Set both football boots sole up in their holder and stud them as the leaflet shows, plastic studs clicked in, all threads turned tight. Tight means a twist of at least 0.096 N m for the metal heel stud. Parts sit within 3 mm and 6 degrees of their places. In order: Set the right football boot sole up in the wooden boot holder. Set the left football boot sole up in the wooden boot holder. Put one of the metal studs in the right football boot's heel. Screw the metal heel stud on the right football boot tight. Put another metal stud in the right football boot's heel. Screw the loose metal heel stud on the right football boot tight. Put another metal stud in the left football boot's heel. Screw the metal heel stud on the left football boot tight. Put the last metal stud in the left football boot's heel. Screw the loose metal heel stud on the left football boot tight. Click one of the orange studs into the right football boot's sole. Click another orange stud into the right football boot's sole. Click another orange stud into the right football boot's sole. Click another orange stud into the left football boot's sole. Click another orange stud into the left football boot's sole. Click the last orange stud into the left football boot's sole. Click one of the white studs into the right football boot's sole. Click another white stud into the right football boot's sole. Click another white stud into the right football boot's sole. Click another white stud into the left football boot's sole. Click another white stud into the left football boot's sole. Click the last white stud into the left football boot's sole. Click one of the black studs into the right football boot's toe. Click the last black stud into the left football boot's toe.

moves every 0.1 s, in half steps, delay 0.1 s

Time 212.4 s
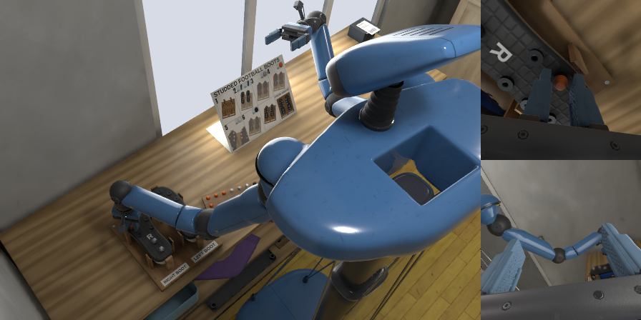C552 R541738556436487424424524560094e599786535 L414869453500600500402500518025e488808423

L500492500
L502484500
L506474503
L513466506
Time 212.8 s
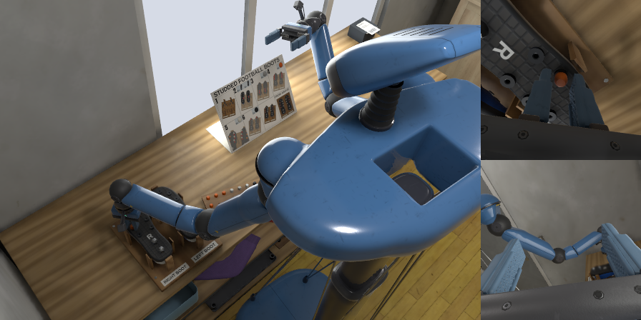C552 R541738556436487424424524560094e599786535 L414867453500600500402500518025e488808423

L526466514
L543470524
L564480536500498500500
L578490546
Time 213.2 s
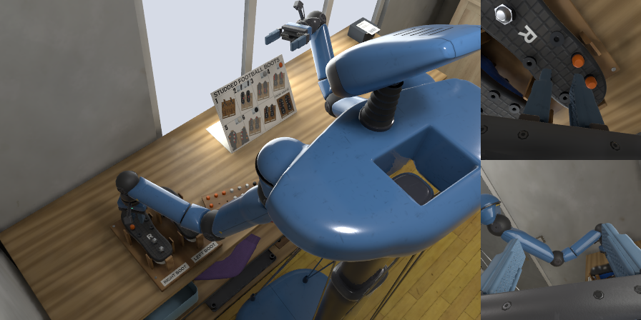C552 R541738556436487424424524560094e599786535 L421860458500600500402500518025e492811423

L590498550
L593500552500498500500
L593502554
L593502554500498498500
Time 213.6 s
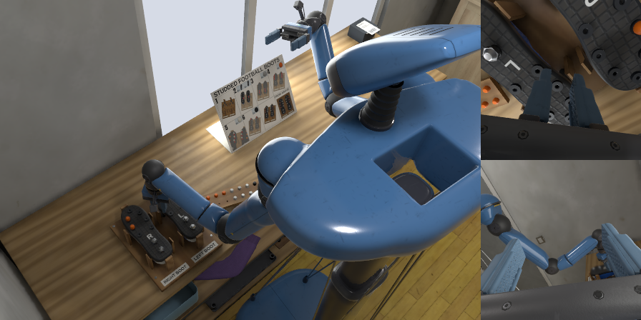C552 R541738556436487424424524560094e599786535 L441859469499600500401499517025e504816424

L593502552
L593504552
L590514550500498498500
L582526546
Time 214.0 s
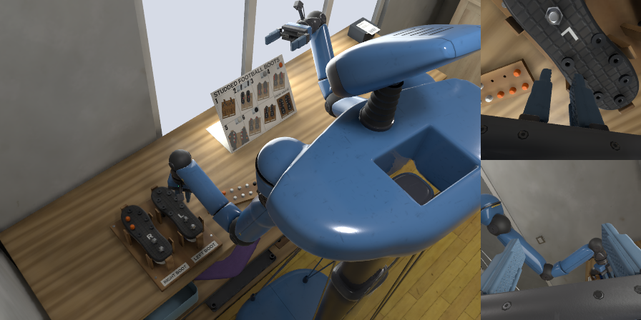C552 R541738556436487424424524560094e599786535 L462860481499600500401499516025e515819423

L575542543
L565558538
L554574530
L543580524502498500500
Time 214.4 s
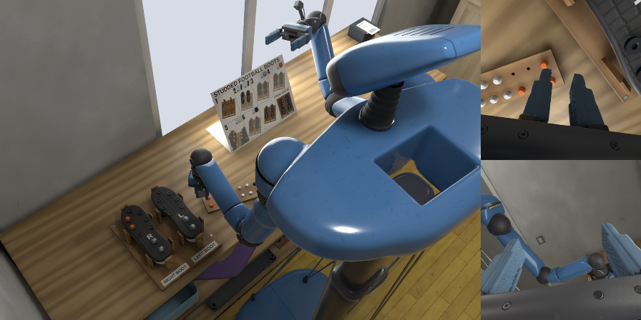C552 R541738556436487424424524560094e599786535 L478871490500600499401500515025e521820423

L532574519
L522564513
L513544508
L506526503
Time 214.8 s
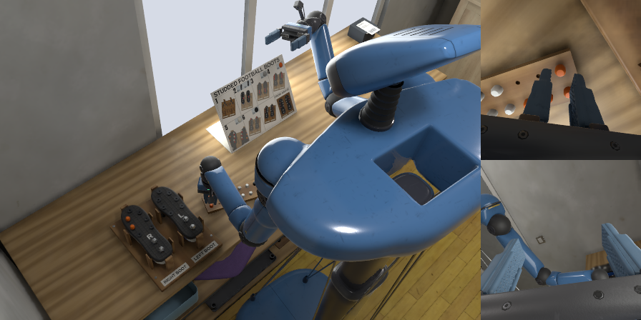C552 R541738556436487424424524560094e599786535 L485887493500600499401500514025e523820423

L502512500
L500504500
hold
hold
L498512500
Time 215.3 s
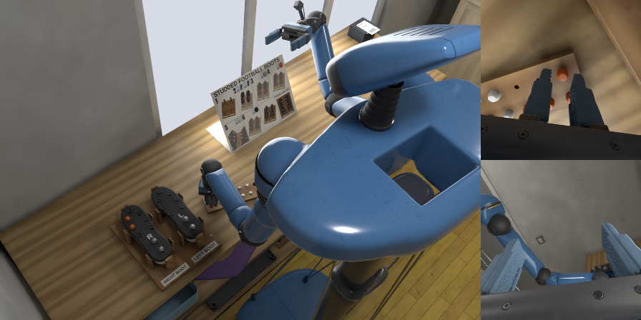C552 R541738556436487424424524560094e599786535 L485889494500600500401500514025e523820424

L496524501
L496524501
L498520500
L500512500
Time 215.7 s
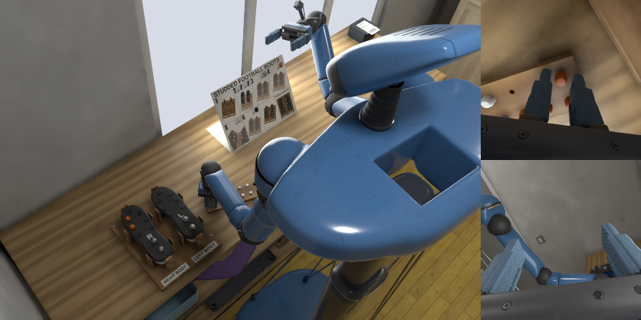C552 R541738556436487424424524560094e599786535 L485893494500600500401500514025e522820425

hold
hold
L500498498500500500475
L500500498
hold
